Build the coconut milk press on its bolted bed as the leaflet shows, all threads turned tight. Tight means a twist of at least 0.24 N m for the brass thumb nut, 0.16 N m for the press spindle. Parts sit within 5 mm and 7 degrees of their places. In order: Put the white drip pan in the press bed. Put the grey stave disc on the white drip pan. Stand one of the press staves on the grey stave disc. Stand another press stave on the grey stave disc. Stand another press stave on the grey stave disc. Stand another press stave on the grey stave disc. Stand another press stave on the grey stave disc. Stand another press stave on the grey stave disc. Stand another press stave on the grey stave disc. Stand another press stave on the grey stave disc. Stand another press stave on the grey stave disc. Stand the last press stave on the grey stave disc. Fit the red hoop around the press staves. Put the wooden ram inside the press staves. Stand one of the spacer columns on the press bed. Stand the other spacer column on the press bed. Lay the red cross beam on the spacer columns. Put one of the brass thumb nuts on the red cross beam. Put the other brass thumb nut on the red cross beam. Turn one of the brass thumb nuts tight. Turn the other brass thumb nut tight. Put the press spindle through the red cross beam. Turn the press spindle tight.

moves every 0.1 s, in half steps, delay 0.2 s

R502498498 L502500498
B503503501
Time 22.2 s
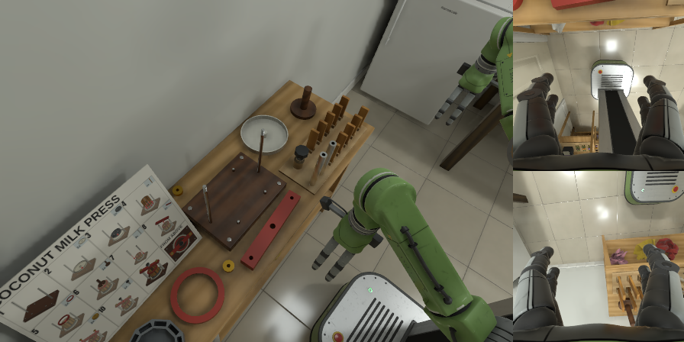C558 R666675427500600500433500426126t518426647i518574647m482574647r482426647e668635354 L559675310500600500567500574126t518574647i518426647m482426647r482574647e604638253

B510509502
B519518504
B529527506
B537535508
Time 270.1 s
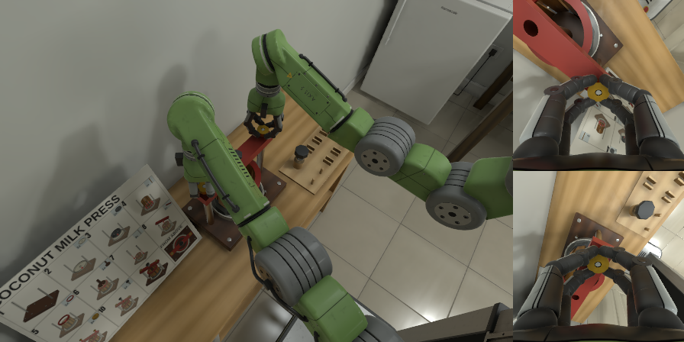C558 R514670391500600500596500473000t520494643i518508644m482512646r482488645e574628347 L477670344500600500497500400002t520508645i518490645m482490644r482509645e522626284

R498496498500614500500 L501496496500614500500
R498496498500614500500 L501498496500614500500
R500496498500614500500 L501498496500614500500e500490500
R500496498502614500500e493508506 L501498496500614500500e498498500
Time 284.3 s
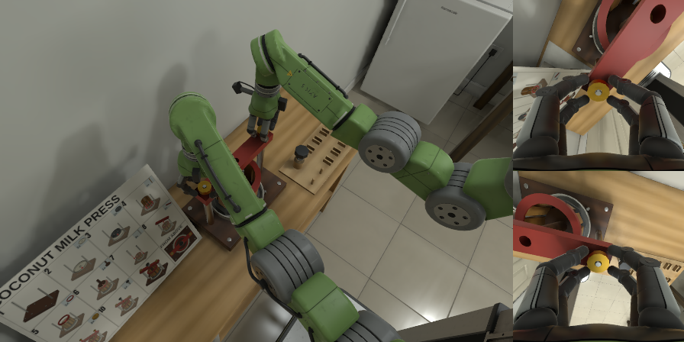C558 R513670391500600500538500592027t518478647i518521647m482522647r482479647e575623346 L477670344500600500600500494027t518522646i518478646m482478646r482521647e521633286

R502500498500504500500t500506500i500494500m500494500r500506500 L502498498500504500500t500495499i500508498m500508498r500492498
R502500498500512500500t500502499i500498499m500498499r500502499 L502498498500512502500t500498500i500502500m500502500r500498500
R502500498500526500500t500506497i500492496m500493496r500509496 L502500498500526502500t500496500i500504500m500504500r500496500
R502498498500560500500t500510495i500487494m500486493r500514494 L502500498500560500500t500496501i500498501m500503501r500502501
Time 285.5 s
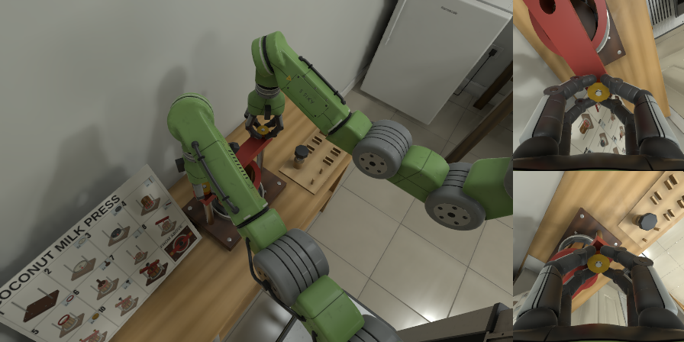C558 R513671391499600500600501495005t519490645i518510645m482512646r482489645e574631347 L477671344500600500528500404004t519509645i518489645m482491644r482509645e522628284

R500496498500614500500 L501496496500616500500
R500496498500614500500 L501496496500616500500
R500496498500614500500 L501496496500614500500
R500496498500614500500 L501496496500614500500
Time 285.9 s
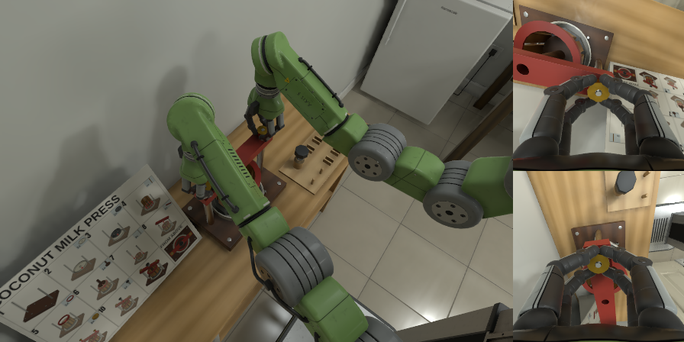C558 R514671391500600500564500423000t520494644i518509645m482512646r482489645e573634348 L477671344500600500448500414003t520508645i518490645m482492644r482509645e523625284

R500496498502614500500 L501496496500614500500e498492500
R500496500502614500500 L501496496500614502500
R500496500500614500500 L501496496500614502500e498500502
R500496500500614500500 L501496496500614500500e496502503
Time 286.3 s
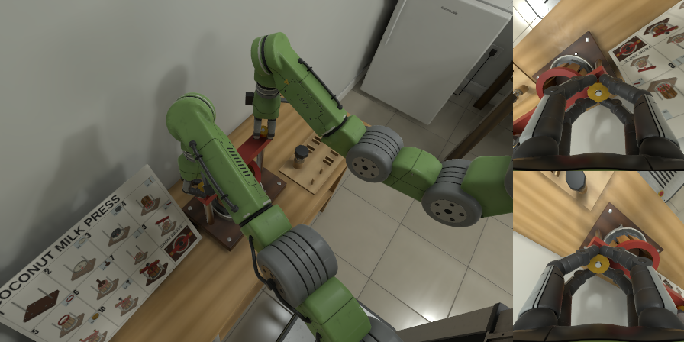C558 R514671391500600500488500401000t520494644i518509645m482512646r482489645e572636348 L477671345500600500402500480002t520508645i518490645m482492644r482509645e523621283

R500496500500616500500 L499496496500614500500
R502496500500616500500 L499496496500614500500e496498501
R502496500500614500500 L499496496500614502500
R502496500500614500500 L499496496500614502500e498502502
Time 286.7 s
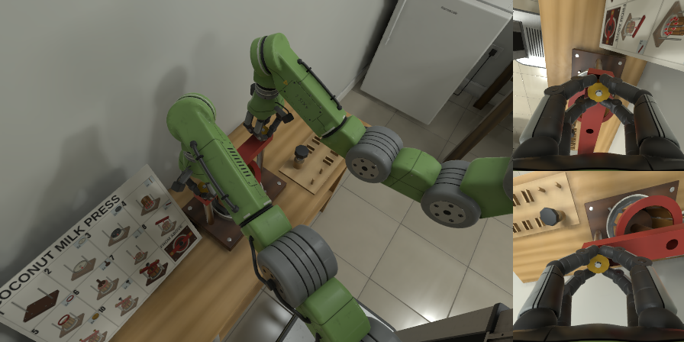C558 R513671391500600500419500441000t520494644i518509644m482512645r482489645e572636348 L477671344500600500418500558002t520508645i518490645m482492644r482509645e523621283

R502496500500614500500e496496503 L499496496500614500500e496504503
R502496500500614502500 L499496496500614500500
R502496500500614502500 L500496498500614500500
R504496499498614500500 L500496498502614502500
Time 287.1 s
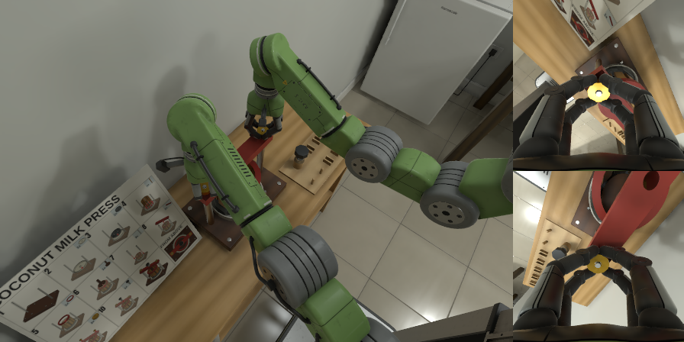C558 R513671391500600500402500519000t520494644i518509644m482512645r482489645e572636348 L477671344500600500486500599002t520508645i518490645m482492644r482509645e523622283

R504496499498614500500e506468499 L502496498502614500500e495512505
R504496497500614500500 L502496498500614500500
R504496497500608502500 L502496498500606502500
R504496497500570502500 L502496498500570502500
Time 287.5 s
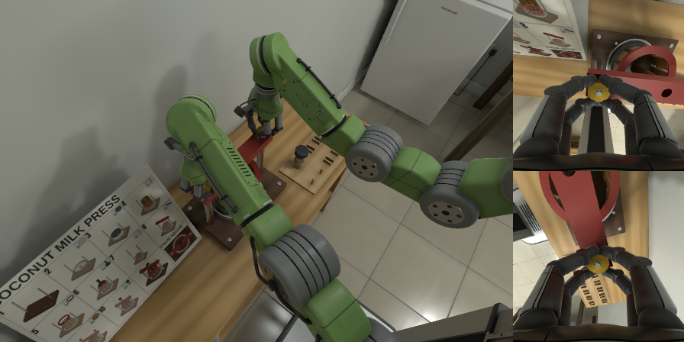C558 R513671391500600500447500585000t520494644i518509644m482512645r482488645e572634348 L477671344500600500563500578002t520508645i518490645m482492644r482509645e523620283

L502496498500528500500
R503496495500504500500
Rt499506497i500487493m500483492r500517492 Lt499491496i500516493m500514493r500484493
Rt499503498i500490495m500487494r500513494 Lt499493497i500512495m500511495r500488495
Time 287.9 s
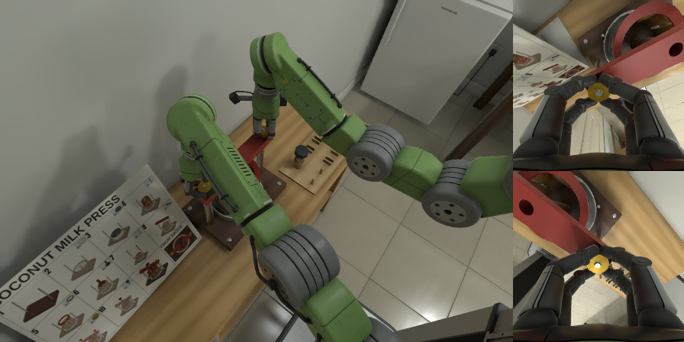C558 R513671391500600500496500600000t520494644i518508644m482511645r482488645e572635348 L477671344500600500593500537002t520508645i518490645m482492644r482509645e523619283

Rt499499500i500495498m500492497r500508497 Lt499498499i500507497m500505498r500493497
R503496495500498502500t499491502i500505501m500502500r500498500 L502496498500498500500t499506501i500497500m500495501r500504500
R503496495500494502500t499486503i500512502m500509501r500491501 L502496498500496500500t499512502i500490502m500488502r500511502
R503496495500490500500t499485503i500512502m500509501r500491501 L504496497502492500500t499512502i500489502m500487502r500512502
R502498498500484500500t498488502i500509501m500508501r500491501 L504498497502484500500t499510501i500489501m500488501r500511501
R502498498500470500500t499496500i500504500m500503500r500497500 L502500498500470500500t499503500i500495500m500495500r500505500
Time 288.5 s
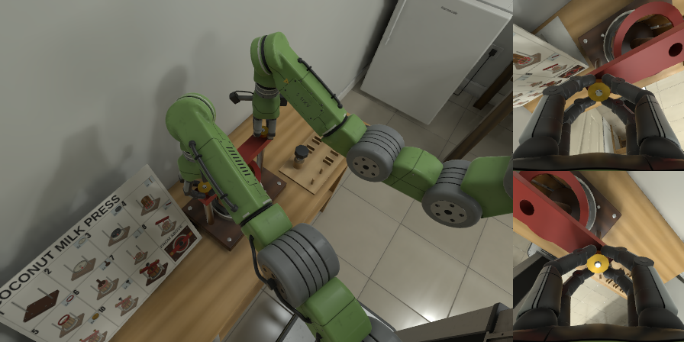C558 R513671391499600500495500600011t520487645i518514646m482515646r482485646e572635348 L477671344500600500593500538012t520514646i518487646m482487645r482513645e523619283

R502500500500436500500t500501500i500501500 L500502498498438500500i500499500m500499500r500501500
R502500498500406500500 L502500498500406500500i500501500m500501500r500499500
R502498498502390500500 L502498498500390500500t500499500
R502498498502386500500 L502498498500388500500r500499500
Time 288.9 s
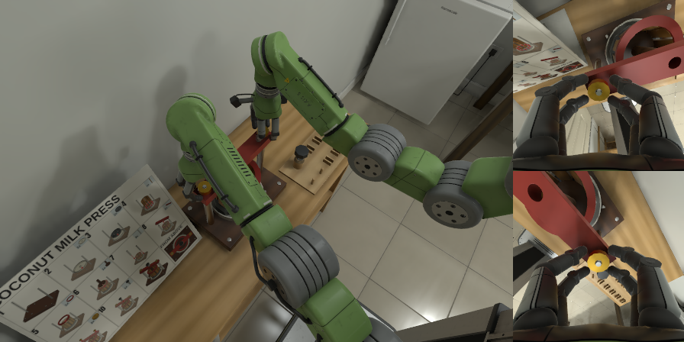C558 R514671391500600500470500595029t518477647i518522646m482522647r482478647e573634348 L477670344500600500581500559029t518523647i518477647m482477646r482523647e523621283

R502498498500386500500 L502498498500388500500
R502498498500386500500 L504500497500388500500
R502498498500386500500 L502498498500386500500
R502498498502384500500 L502498498500386500500
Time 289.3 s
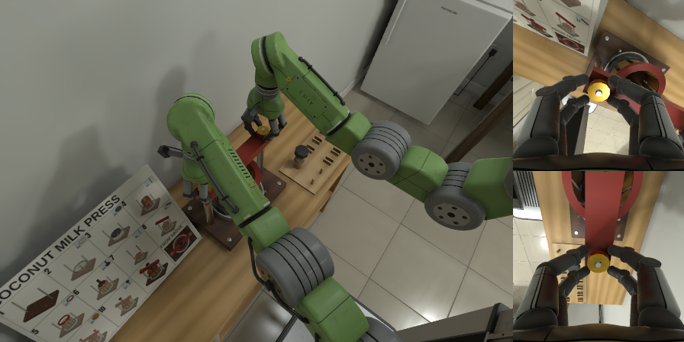C558 R513671391499600500410499544027t519479647i518522647m482522646r482478646e574631347 L477670344500600500514500599028t518522647i518478647m482478647r482522647e523625284

R502498498502384500500 L502498498500386500500
R502498498502386498500e500492500 L502500498500388500500e495508505
R502498498500386498500 L502498498500388500500
R502498498500386500500 L502498498500388500500
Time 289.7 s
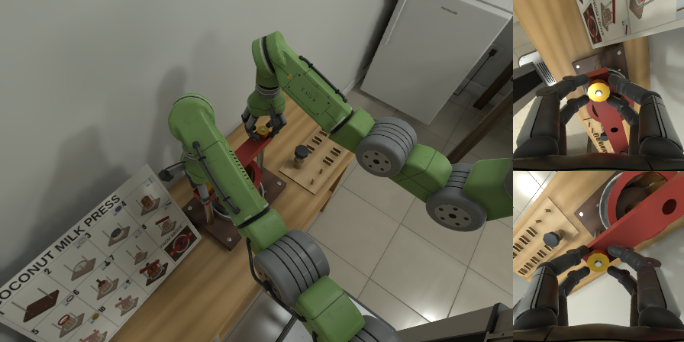C558 R513671391499600500407499464027t519479647i518522647m482522646r482478646e575627346 L477670344500600500438500578028t518522647i518478647m482478646r482522647e522630285

R502498498500384500500 L502498498500386500500
R504498497502386500500 L502500498500386498500
R502498498502386500500 L502498498502388500500
R502498498500386500500e496496503 L502498498500388500500
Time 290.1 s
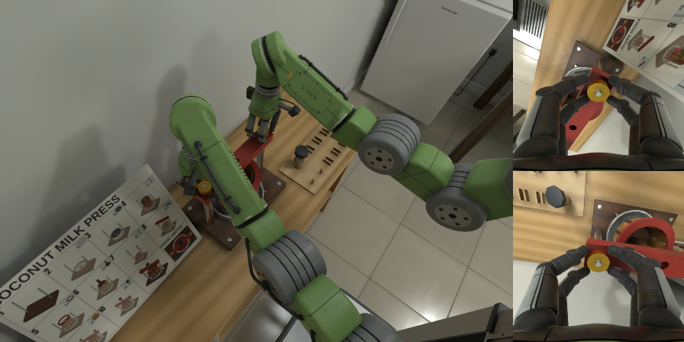C558 R513671391500600500463500407027t519479647i518522647m482522646r482478646e575624346 L477671344500600500400500509028t518522647i518478647m482478646r482522647e522632285

R502498498500384500500 L502498498500388500500
R502498498500386500500 L502498498500388500500
R502496498502386500500 L502496498500388500500
R502498498502386500500 L503498495500386498500
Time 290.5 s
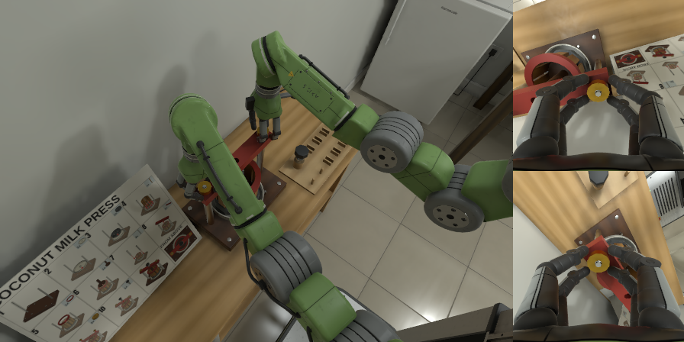C558 R514671391500600500543500410027t519479647i518522647m482522646r482478646e575622346 L477671344500600500425500433028t518522647i518478647m482478646r482522647e521636286

R502498498502386500500 L503498495502388500500
R502496498500386500500e491526508 L502500498502388500500e503474493
R502498498500384500500e491538506 L502500498500388500500
R504502497500384500500 L502498500500386500500
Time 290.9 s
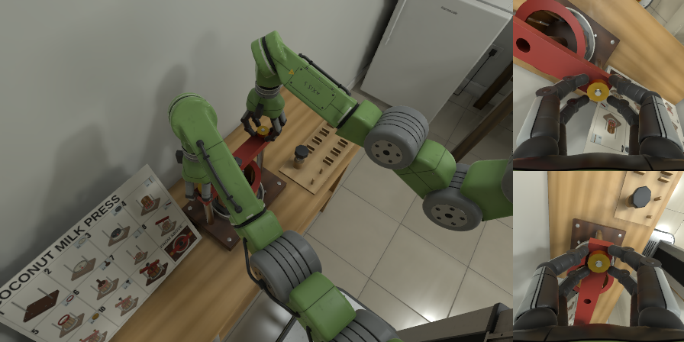C558 R513670391500600500595500470027t519479647i518522647m482522646r482478646e576618345 L477670344500600500497500400028t518522647i518478647m482478646r482522647e521636286

R502500498500386500500 L502500498500386500500
R502496498500386500500 L500496498502386500500
R502498498502386500500 L501498496502386500500
R502498498502392500500e495518505 L503498495500396500500e502480498
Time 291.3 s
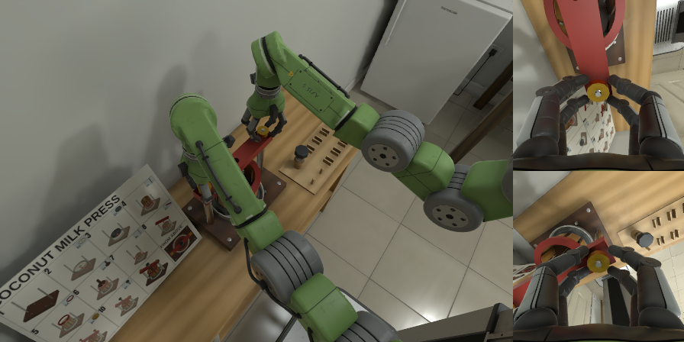C558 R513671391500600500587500550027t519479647i518522647m482522646r482478646e575621346 L477671344500600500570500429027t518522647i518478647m482478646r482522647e521635286

R502498498500430500500 L504496497500432500500
hold
hold
R502498498500500500500 L502500498500500500500
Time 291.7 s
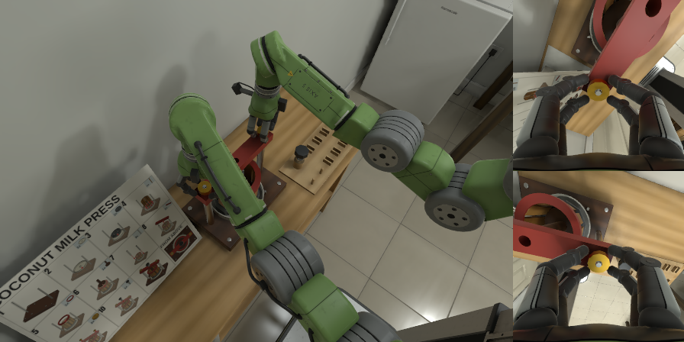C558 R513670391500600500534500594027t519479647i518522647m482522646r482478646e575621346 L477670344500600500599500490027t518522647i518478647m482478646r482522647e521633286

hold
hold
Rt500504500i500497500m500497500r500502500 Lt500497500i500503500m500503500r500497500
R502498498500502500500t500506500i500492500m500492500r500508500 L501498496500502500500t500491500i500509500m500508500r500492500
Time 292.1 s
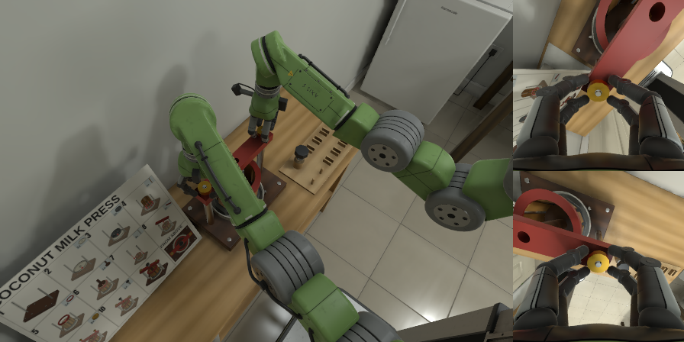C558 R513671391500600500532500595027t519479647i518522647m482522646r482478646e575621346 L477671344500600500600500492027t518522647i518478647m482478646r482522647e521634286

R502498498500504500500t500506500i500489500m500489500r500511500 Lt500496500i500503500m500503500r500497500
R502498498500504500500t500506500i500495500m500495500r500505500 L502498498500504500500t500495498i500508497m500508497r500492497
R502498498500510500500t500505500i500499500m500495500r500502500 L502498498500512500500t500489496i500516494m500516494r500484494
R502500498500524500500t500504498i500494497m500495497r500506497 L502498498500526500500t500488496i500517494m500517494r500483494
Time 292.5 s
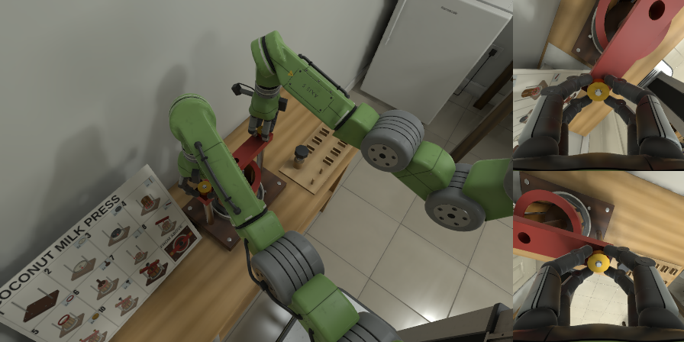C558 R513670391500600500534500594014t519485647i518515647m482514647r482485647e575621346 L477671344500600500600500491016t518516647i518484647m482483646r482517647e521634286

R502500498500560500500t500508495i500485493m500486493r500515493 L502498498500556502500t500493497i500513495m500509497r500489496
R502498498500594502500t500513492i500478489m500479489r500522489 L502498498500588502500t500492497i500514494m500510496r500487495
R502496498500610502500m500480490 L502498498500604500500t500492496i500515493m500511495r500486494
R502496498500612500500t499511495r500520491 L502498498500606500500t500490496i500518492m500513494r500483493
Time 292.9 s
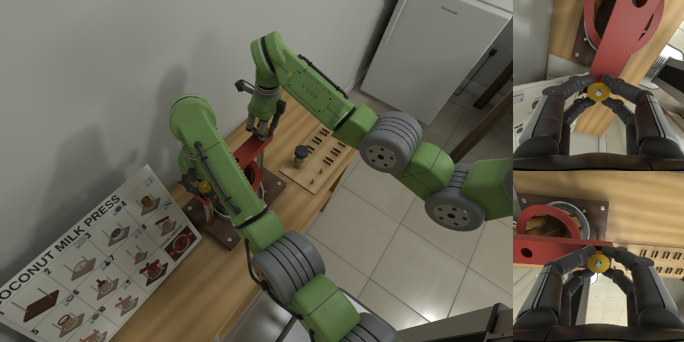C558 R513671391500600500560500580007t519489645i518512645m482511645r482488645e575623346 L477671344500600500593500463009t519512645i518487645m482489644r482512645e521633285

R502496498500612500500i500481491 L502498498500606500500t499489495i500520491m500516493r500481491
R502496498500614500500 L502496498500608500500t499488495r500480491
R502496498500614500500 L502496498500606500500t499489495
R502496498500614500500 L502496498500606500500r500481491
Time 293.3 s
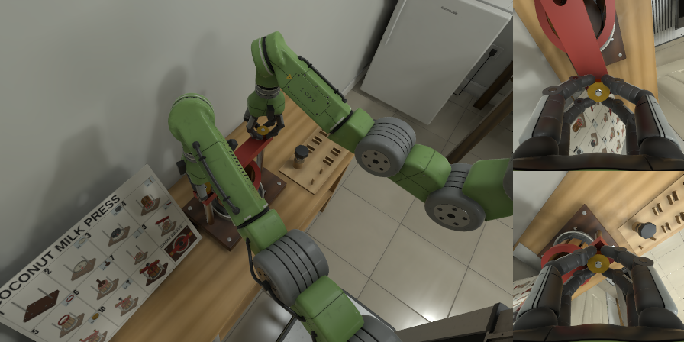C558 R514671391500600500599500512005t519490645i518511645m482511645r482488645e574628347 L477671344500600500541500409007t519511645i518488645m482490644r482511645e522630285

R502496498500614500500 L502498498500606500500i500521490
R502496498500614500500 L504498497500608500500
R502496498500612500500 L503498495500608500500
R502496498500614500500 L503498495500606500500e502470498
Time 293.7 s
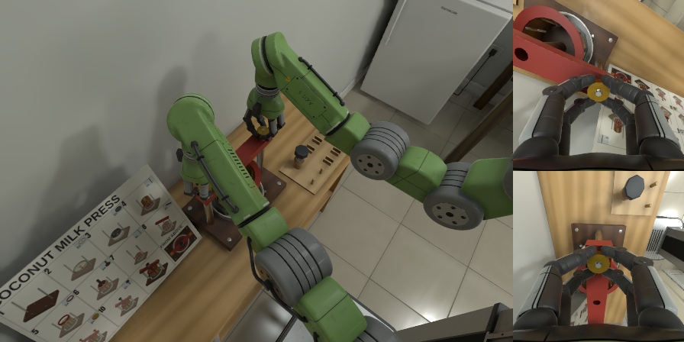C558 R514671391500600500576500435005t519490645i518511645m482511645r482488645e573632347 L477671344500600500467500406007t519511645i518488645m482490644r482511645e522626284

R502496498500614500500 L501498496500606500500e500478498
R502496498500614500500 L501498496500606500500e498492500
R502496498500612500500 L501496496500606500500e496502503
R500496498500612500500 L501496496500606500500
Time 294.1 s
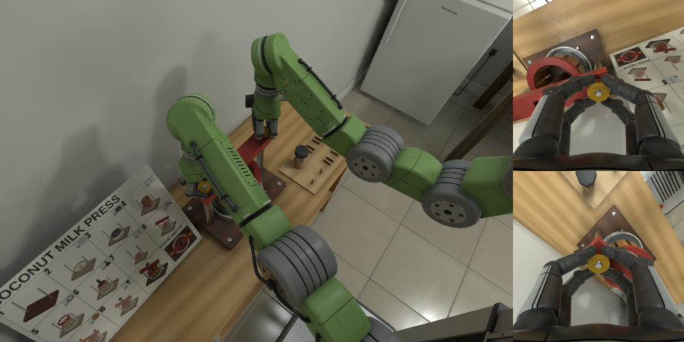C558 R514671391499600500505500400005t519490645i518511645m482511645r482488645e572636348 L477671344500600500410500456007t519511645i518488645m482490644r482511645e523622283

R502496498500614500500 L501498496500608502500e498498502
R502496498500614500500e496496503 L501498496500608502500e498504502
R502496498500614500500 L501496496500606500500
R502496498500612500500 L501498496500606500500
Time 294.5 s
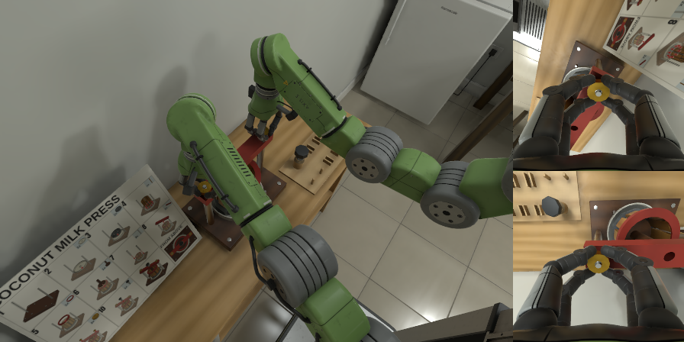C558 R514671391500600500431500428005t519490645i518511645m482511645r482488645e572637348 L477671345500600500405500531007t519511645i518488645m482490644r482511645e523621283

R502496498500614500500 L501498496500608500500
R502496498500614500500 L499496496500608502500
R502496498500614502500e506470499 L499496496500606502500t498489495i500520491m500515493r500482492e493518507
R502496498500606502500 L499496496500600500500
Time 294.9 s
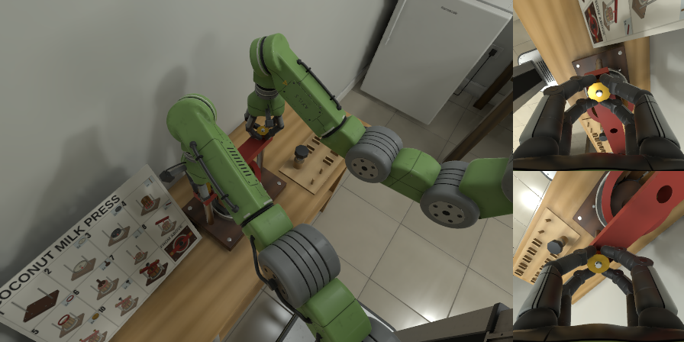C558 R513671391500600500400500500005t519490645i518511645m482511645r482488645e572636348 L477671344500600500452500588003t520508644i518489645m482494643r482509644e523619283

R502496498500570502500 L499496496502566500500
Rt499513494i500484492m500480490r500517491 Lt497491496i500521490r500481491
L498494498500506502500
R502496498500502500500 Lt497494497i500519492m500509495r500483492
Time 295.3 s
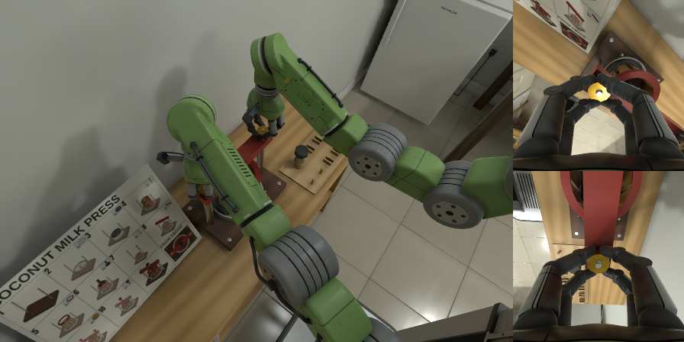C558 R513671391500600500418500557004t519489645i518509645m482512645r482490645e573634348 L478671344500600500507500600000t521504643i518489645m482498643r482509645e523621283

Lt497496498i500517493m500507496r500485494
R502496498500508500500 L498494498502504500500t497498499i500514495m500504498r500488496
R502496498500532500500e496498503 L498496498502516500500t497499499i500513495m500503498r500490496
R502496498500554500500e500492500 L498496498500528502500t497500500i500511496m500501499r500491497e497508505
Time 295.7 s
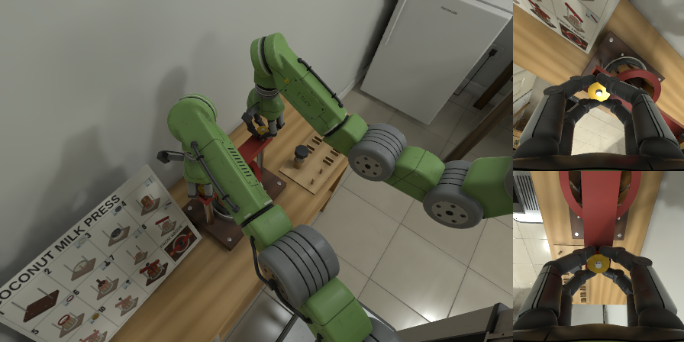C558 R513671391500600500418500557004t519489645i518509645m482512645r482490645e573634348 L478671344500600500508500600000t522504644i518488645m482498643r482509645e523621283

R502496498500544500500t499512494i500483491r500517491 L498496498500524502500t497502501i500509497m500499500r500493498
Rt499512495i500483492m500480491r500517492 Lt497503501i500508498m500497501r500495498
Lt496504501i500506498m500495501r500496498
Lt496505502i500505499m500494502r500497499
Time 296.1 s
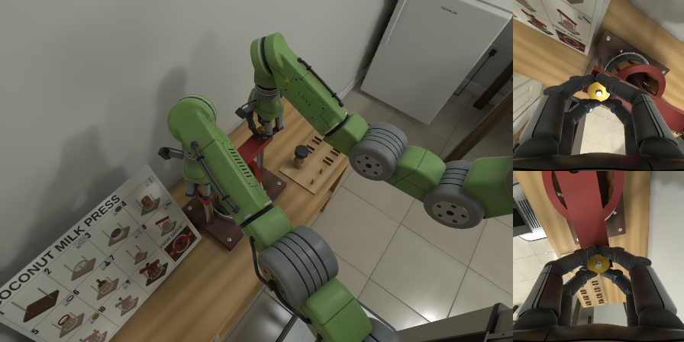C558 R513671391500600500436500576000t519491644i518507644m482510644r482492644e573633348 L478671344500600500521500598000t522504644i518488646m482498643r482510646e523622283

Rm500480491r500518492 Lt497506502i500504499m500493502r500498499
hold
Rt499509495i500486493m500484492r500514493 L500496498t498507502i500502499m500491503r500499500
R502496498t499496499i500501498m500498497r500500498 L502496498500500500500t498516503i500493500m500482504r500508501
R502496498500500500500t499482502i500518502m500515501r500483502e500492500 Lt498525503i500484500m500473504r500518501e497500505
Rt499479502i500523502m500521502r500478502 Lt498525502i500481500m500470503r500520500
Rt499480502i500524502m500523502r500477502 Lt498515500i500485500m500475501
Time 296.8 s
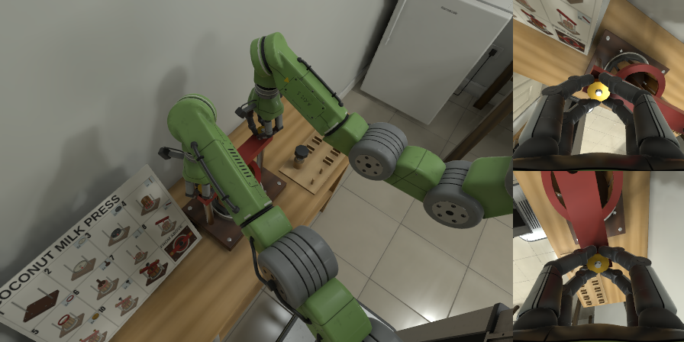C558 R513671391500600500435500576004t519489644i518509644m482510644r482491644e573633348 L478671344500600500521500598013t522512645i518483646m482493644r482515646e523622283

Rt500491501i500513501m500513501r500487501 Li500493500m500490500
R502490498t500498500i500504500m500504500r500496500 L501488496m500497500r500503500
R502472500i500499500 L502470498m500501500
R506462501500498500500m500499500 L501458494500496500500
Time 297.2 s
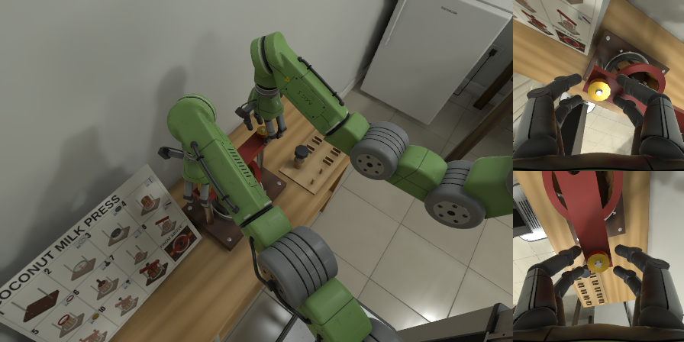C558 R513671391500600500435500576049t519468647i518532647m482532647r482468647e573632347 L478671344500600500521500598050t519533646i518467646m482466646r482532646e523622283

R515464505500492502500r500501500 L498454488502488498500
R533474512500482500500 L489456474503474493500
R553482520500468500500 L479454457502458489500
R566494525500460500500 L472460444504450487500
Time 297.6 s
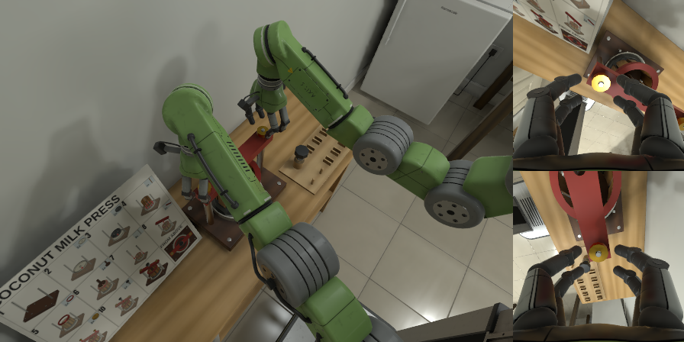C558 R515664392499600500432499574047t519469647i518531646m482531647r482468647e573628348 L477663343501600501515499599050t519533646i518467646m482466646r482533646e523618283

R569508527500454500500 L467472439505446487500
R564522524500452498500 L467484437508446488500
R557536519500452498500 L467494437508446488500
R550544514502452498500 L467500437508446490500
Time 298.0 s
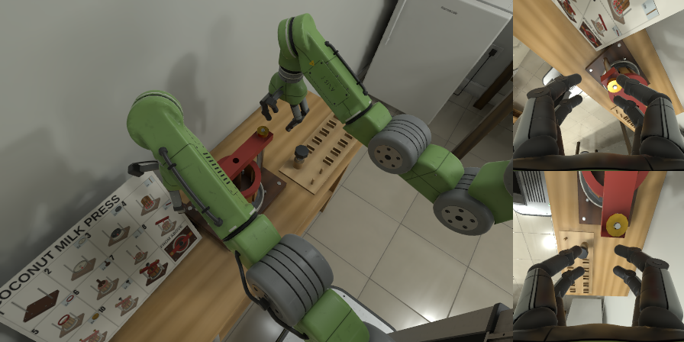C558 R528664398499600500414499551047t519469647i518531646m482531647r482469647e581627348 L471656332509599507479495598050t519533646i518467646m482466646r482533646e519615277

R543552512502452500500 L467506437508446490500e491518455
R536554507500452500500 L469508435511448492500
R533560503500452500500 L470510431511448494500
R529562502502452500500 L473510436509456494500
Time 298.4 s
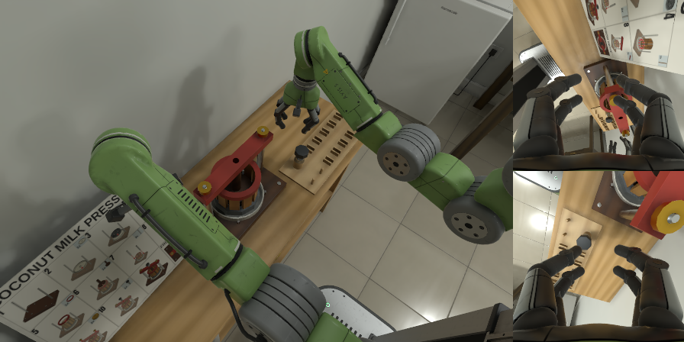C558 R538674401499600500402499518047t519469647i518531646m482531647r482469647e588631347 L464656319511598517443492582050t519533646i518467646m482466646r482533646e517620267

R529564500502452500500 L478508449507468496500
R527566501500452500500 L485504468504480497500
R529572500500452500500 L495502487
R527574501500456500500 L502500498500498500500
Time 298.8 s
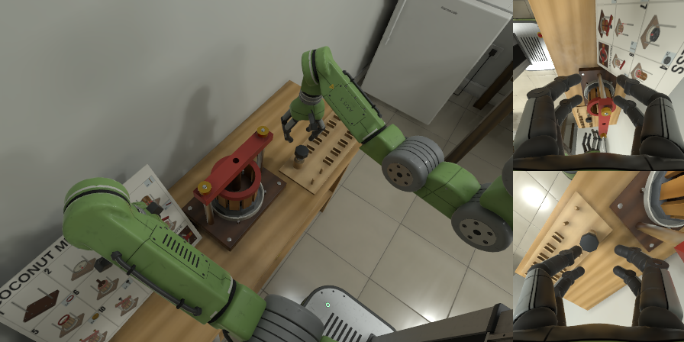C558 R544687402499600500401500483047t519469647i518531646m482531647r482469647e593638344 L459658308508596527422489562050t519533646i518467646m482466646r482533646e517626258

R519574502502462500500
R510564500502474500500
R506550499
R502530498
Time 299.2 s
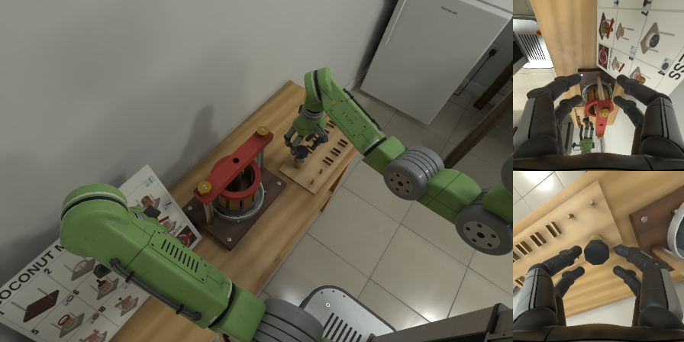C558 R548703402500600500411500455047t519469647i518531646m482531647r482469647e596645343 L458658307508596527421489560050t519533646i518467646m482466646r482533646e517627257

R500512498
hold
hold
hold
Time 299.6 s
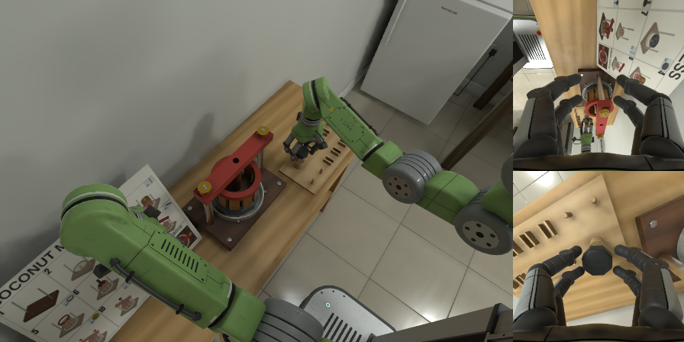C558 R548709402500600500412500452047t519469647i518531646m482531647r482469647e597648342 L458658307508596527421489560050t519533646i518467646m482466646r482533646e517627257

R504500499500498500500t500506500i500495500m500494500r500506500
R504502497t500511500i500489500m500489500r500511500
R502502498t500505499i500493499m500493499r500507499
Rt500515495i500478493m500479493r500521493
Rt500525489i500465483m500464483r500536483
Rt500531485i500458476m500458476r500543475
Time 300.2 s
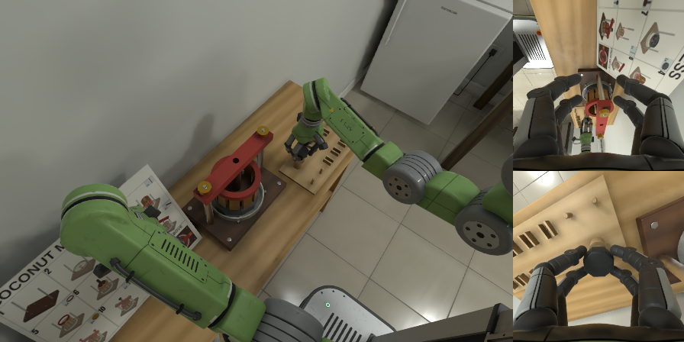C558 R548709402500600500412500452032t519476647i518524646m482524647r482476647e597648342 L458658307508596527421489560050t519533646i518467646m482466646r482533646e517627257

Ri500459477m500459477r500542476
hold
hold
R502494500
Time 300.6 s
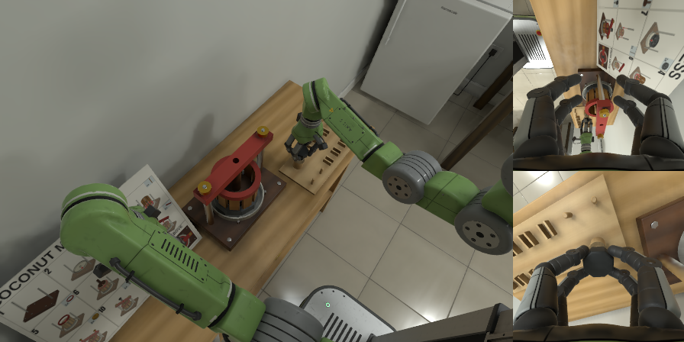C558 R548709402500600500412500452026t520480645i518521645m482521645r482479645e597648342 L458658307508596527421489560050t519533646i518467646m482466646r482533646e517627257

R502476500
R502456498
R500448498500496500500
R494450501500488500500
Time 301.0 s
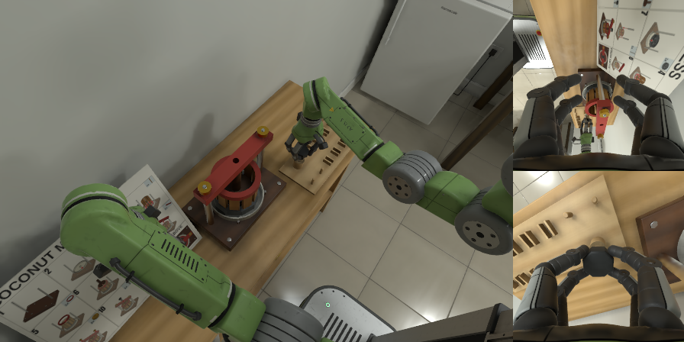C558 R548708402500600500412500452026t520480645i518521645m482520645r482479645e597648342 L458658307508596527421489560050t519533646i518467646m482466646r482533646e517627257

R481446506500470500500
R467438511500454500500
R458432515500440500500
R455430517500430500500
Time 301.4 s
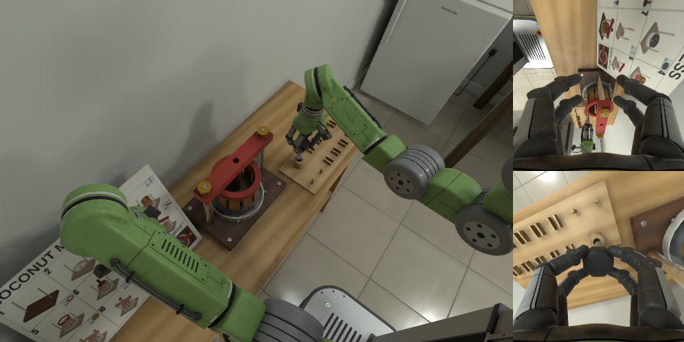C558 R546697403500600500418500443026t520480645i518521645m482520645r482479645e595643343 L458658307508596527421489560050t519533646i518467646m482466646r482533646e517627257

R453430518500426500500
R452434514500424500500 L502498498
R454436513500424500500
R455440511502424500500
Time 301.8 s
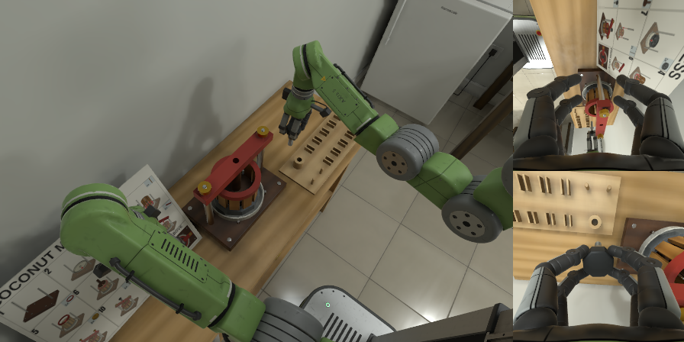C558 R537684406500600500453500412026t520480645i518521645m482520645r482479645e588632349 L458658307508596527421489560050t519533646i518467646m482466646r482533646e517627257

R455442509502426502500e462456524
R455444507500426502500e462464524
R452444504500426502500t498528486i501459477m501461478r501541476e460468522
R451446498500424500500e457470519 Le496498503
